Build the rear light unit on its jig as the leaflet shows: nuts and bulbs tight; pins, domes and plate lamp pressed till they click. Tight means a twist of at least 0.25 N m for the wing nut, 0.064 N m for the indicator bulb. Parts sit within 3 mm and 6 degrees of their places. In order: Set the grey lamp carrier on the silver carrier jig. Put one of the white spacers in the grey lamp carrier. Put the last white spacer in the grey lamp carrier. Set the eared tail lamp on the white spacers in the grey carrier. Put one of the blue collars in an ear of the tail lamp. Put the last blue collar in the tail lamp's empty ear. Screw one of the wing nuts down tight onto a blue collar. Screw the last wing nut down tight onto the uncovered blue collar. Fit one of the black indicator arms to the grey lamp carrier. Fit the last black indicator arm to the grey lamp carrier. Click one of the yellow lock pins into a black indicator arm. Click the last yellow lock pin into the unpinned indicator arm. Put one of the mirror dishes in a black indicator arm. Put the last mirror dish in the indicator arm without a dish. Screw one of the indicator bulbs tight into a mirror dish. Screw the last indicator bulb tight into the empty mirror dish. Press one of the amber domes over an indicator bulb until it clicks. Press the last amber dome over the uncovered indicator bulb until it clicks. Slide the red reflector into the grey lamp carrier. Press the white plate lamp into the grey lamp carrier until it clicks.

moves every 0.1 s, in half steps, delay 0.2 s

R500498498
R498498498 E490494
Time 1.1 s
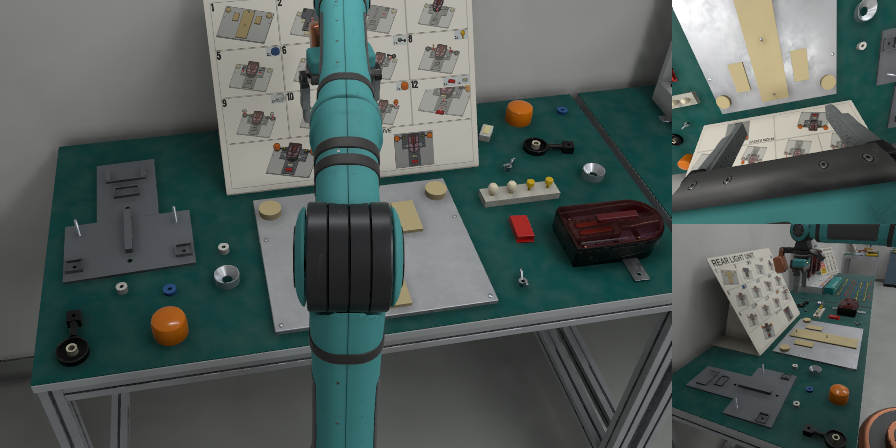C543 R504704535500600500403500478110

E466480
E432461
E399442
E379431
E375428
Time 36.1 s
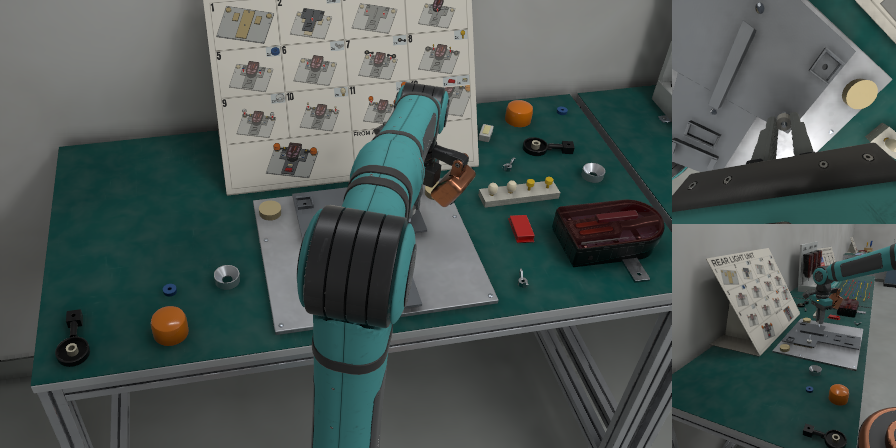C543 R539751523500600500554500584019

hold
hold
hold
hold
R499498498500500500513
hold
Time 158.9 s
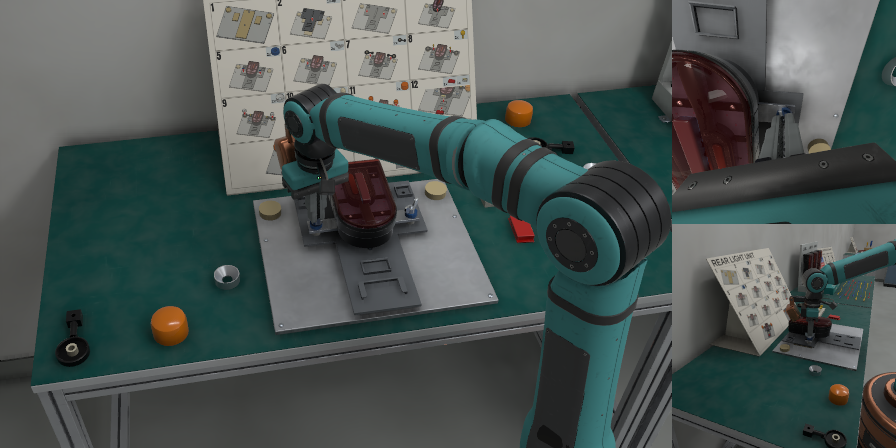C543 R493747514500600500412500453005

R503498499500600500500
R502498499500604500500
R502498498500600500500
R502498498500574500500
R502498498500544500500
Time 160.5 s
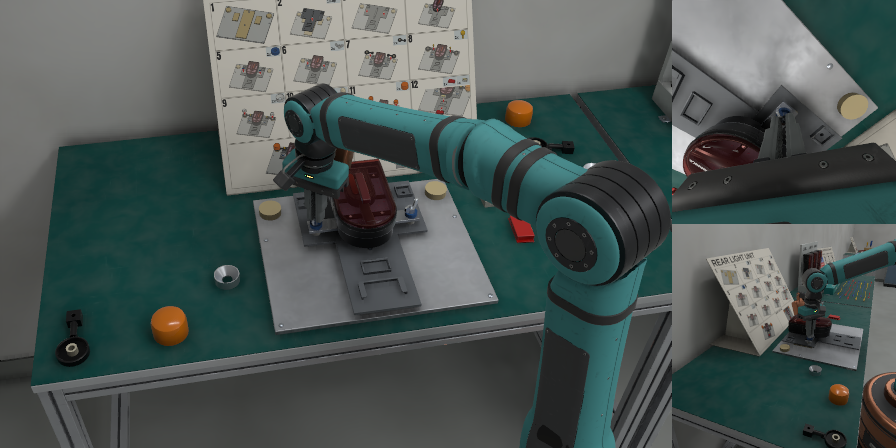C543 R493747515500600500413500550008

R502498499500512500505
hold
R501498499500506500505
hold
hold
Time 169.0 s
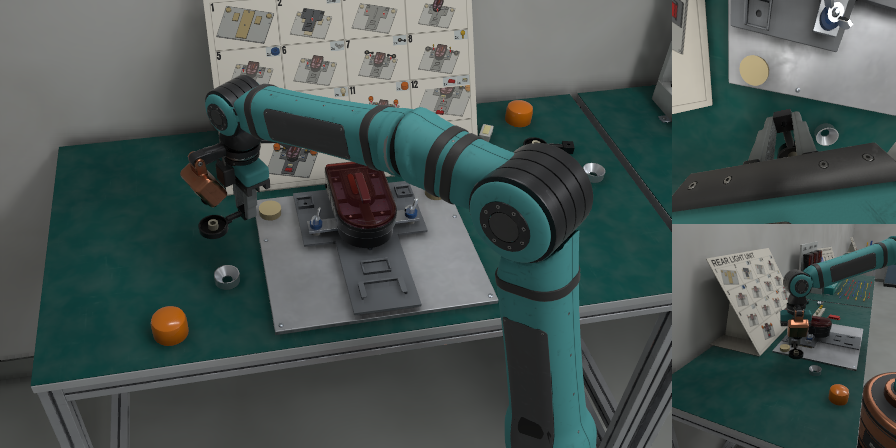C543 R463744517500600500555500416023

R602514571501546498500
R580516554501536498500
R557518538502526499500
R533512523
R516506510
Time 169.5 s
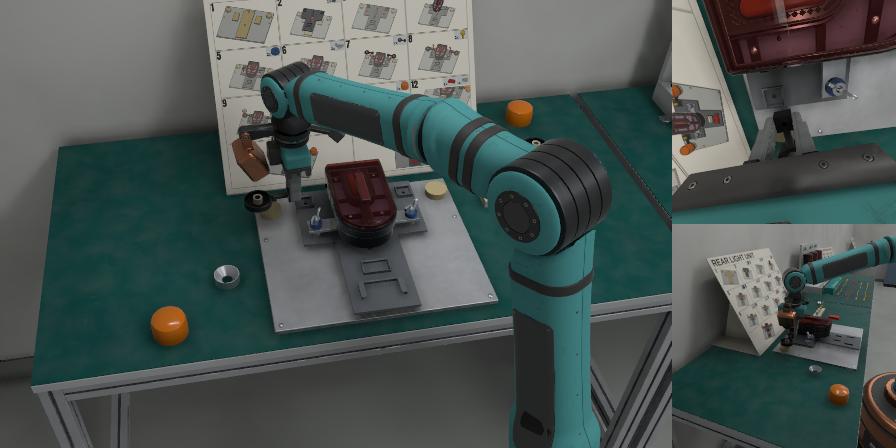C543 R484747532500600499524499403023

R508500502500502500500
hold
hold
hold
R502498500
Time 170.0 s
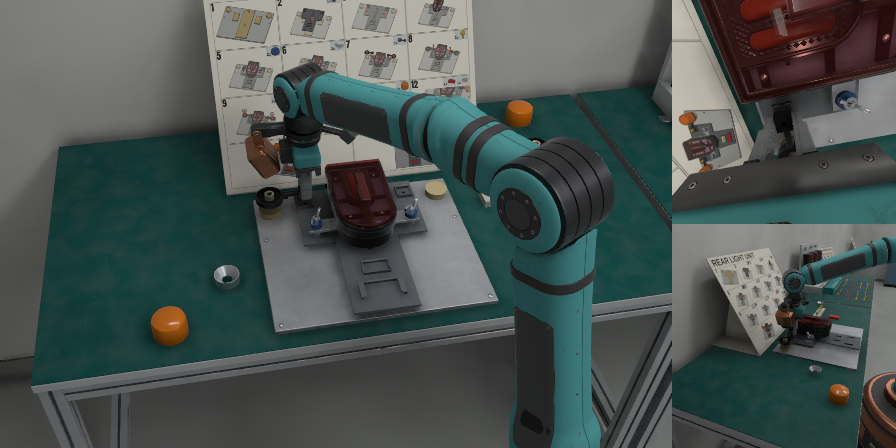C543 R488749535500600500518500402023

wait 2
R502504498
R502508498
R502514498
R502516498
R502518498
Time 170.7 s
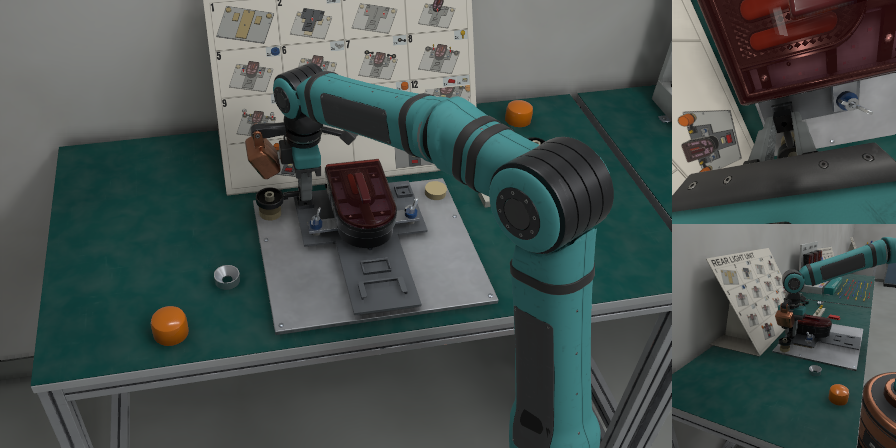C543 R488750535500600500518500402023

R502518498
hold
R502506498
hold
hold
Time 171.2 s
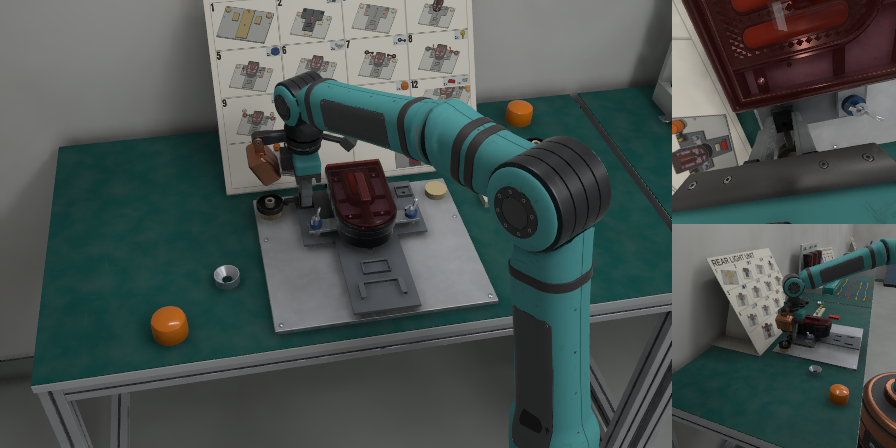C543 R488754535500600500518500402023

hold
R502498500500500500515
hold
hold
hold
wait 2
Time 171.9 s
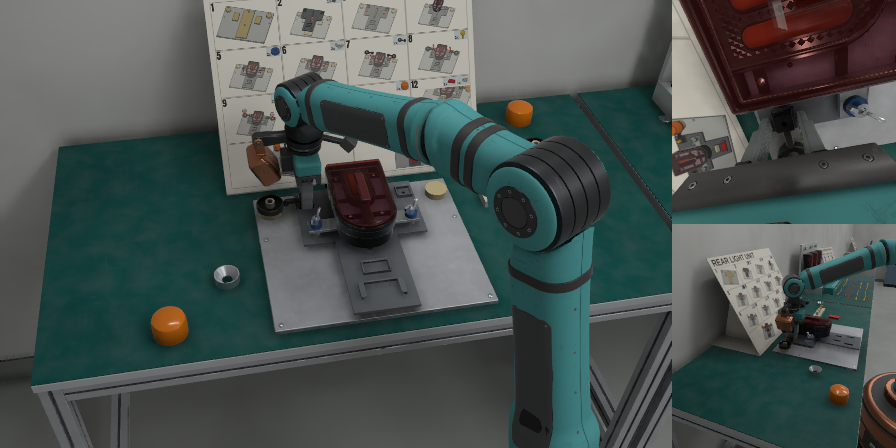C543 R488754535500600500518500402038

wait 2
R502474498
R504448499
R512412502
R525388507500502500500
R556386516500504500500
R584400528500504500508
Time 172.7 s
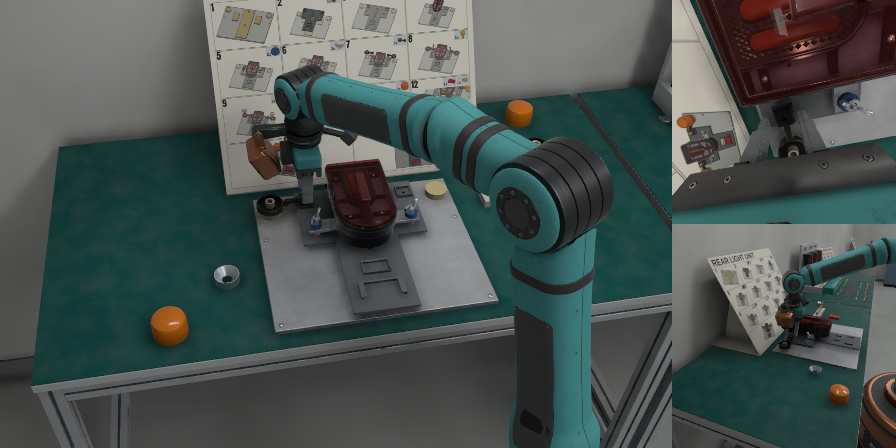C543 R488748535500600500518500402038

R611428538500506500500
R626454544500506500500
R634480546500508500500
R638498547500508498500
R641508548500508498500
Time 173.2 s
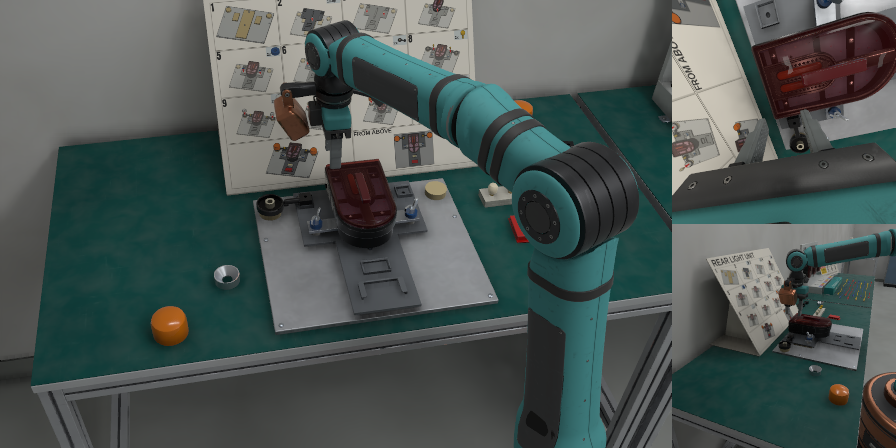C543 R504731541499600500515500401046

R643514549500506498500
R641518549502506500500
R641518550502508500500
R642520549502508498500
R642520549500508498500
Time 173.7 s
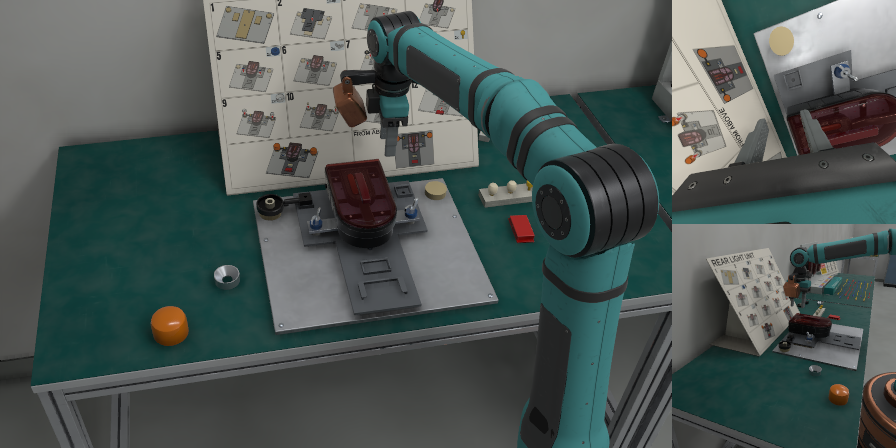C543 R531732551499600499510500401046

R641520547500508498500
R641520548
R641520548500506498500
R640520549500508498500
R640522550500508498500
